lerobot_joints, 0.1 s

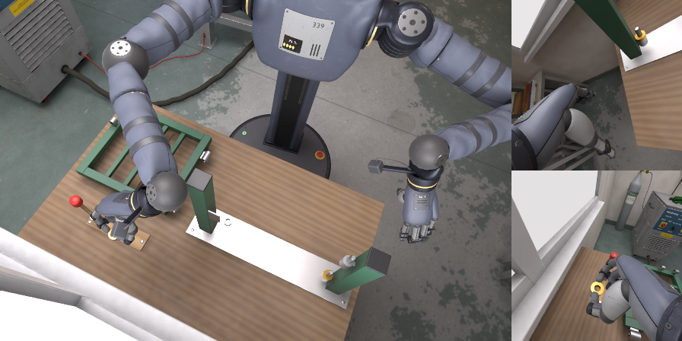R joints 88 24 -92 67 -131 104 -31, 697 -267 215, 43 -9 -90, -20 -98 0, 11, tips 18 28 107, 18 63 108, 6 45 63, -10 43 56, -22 42 51. L joints 59 76 -62 128 56 -94 61, 420 364 172, -27 15 -95, -92 -31 22, 96, tips 15 12 123, 21 -106 124, 4 -106 125, -13 -107 122, -28 -104 102. Torso joints 649. Base. Camera 816 46 966, -44 -8 -89, -29 95 6
{"right_j1.pos": 88.4, "right_j2.pos": 23.9, "right_j3.pos": -92.0, "right_j4.pos": 66.7, "right_j5.pos": -131.5, "right_j6.pos": 104.2, "right_j7.pos": -31.1, "right_grip.pos": 12, "right_thumb_x.pos": 17.6, "right_thumb_y.pos": 27.9, "right_thumb_z.pos": 107.2, "right_index_x.pos": 17.8, "right_index_y.pos": 63.5, "right_index_z.pos": 108.3, "right_middle_x.pos": 6.2, "right_middle_y.pos": 45.4, "right_middle_z.pos": 62.6, "right_ring_x.pos": -9.9, "right_ring_y.pos": 43.3, "right_ring_z.pos": 55.5, "right_little_x.pos": -21.9, "right_little_y.pos": 41.8, "right_little_z.pos": 50.7, "left_j1.pos": 59.3, "left_j2.pos": 76.0, "left_j3.pos": -61.6, "left_j4.pos": 128.0, "left_j5.pos": 56.2, "left_j6.pos": -93.8, "left_j7.pos": 61.4, "left_grip.pos": 100, "left_thumb_x.pos": 15.1, "left_thumb_y.pos": 12.0, "left_thumb_z.pos": 123.1, "left_index_x.pos": 21.1, "left_index_y.pos": -105.7, "left_index_z.pos": 124.2, "left_middle_x.pos": 4.0, "left_middle_y.pos": -106.2, "left_middle_z.pos": 125.3, "left_ring_x.pos": -12.6, "left_ring_y.pos": -106.9, "left_ring_z.pos": 121.5, "left_little_x.pos": -28.2, "left_little_y.pos": -104.4, "left_little_z.pos": 102.2, "t1.pos": 649.2, "forward.pos": 0.0, "left.pos": 0.0, "turn_left.pos": 0.0}

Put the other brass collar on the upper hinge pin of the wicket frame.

{"right_j1.pos": 92.0, "right_j2.pos": 23.2, "right_j3.pos": -91.7, "right_j4.pos": 70.4, "right_j5.pos": -131.1, "right_j6.pos": 101.1, "right_j7.pos": -38.9, "right_grip.pos": 0, "right_thumb_x.pos": 17.3, "right_thumb_y.pos": 31.9, "right_thumb_z.pos": 104.4, "right_index_x.pos": 19.1, "right_index_y.pos": 55.6, "right_index_z.pos": 104.8, "right_middle_x.pos": 6.2, "right_middle_y.pos": 45.0, "right_middle_z.pos": 62.9, "right_ring_x.pos": -10.0, "right_ring_y.pos": 43.6, "right_ring_z.pos": 55.4, "right_little_x.pos": -21.4, "right_little_y.pos": 41.3, "right_little_z.pos": 51.2, "left_j1.pos": 59.3, "left_j2.pos": 76.1, "left_j3.pos": -61.6, "left_j4.pos": 128.0, "left_j5.pos": 56.2, "left_j6.pos": -93.8, "left_j7.pos": 61.4, "left_grip.pos": 100, "left_thumb_x.pos": 15.0, "left_thumb_y.pos": 12.0, "left_thumb_z.pos": 123.1, "left_index_x.pos": 21.1, "left_index_y.pos": -105.6, "left_index_z.pos": 124.2, "left_middle_x.pos": 4.0, "left_middle_y.pos": -106.2, "left_middle_z.pos": 125.3, "left_ring_x.pos": -12.6, "left_ring_y.pos": -106.9, "left_ring_z.pos": 121.5, "left_little_x.pos": -28.2, "left_little_y.pos": -104.4, "left_little_z.pos": 102.2, "t1.pos": 649.1, "forward.pos": 0.0, "left.pos": 0.0, "turn_left.pos": 0.0}
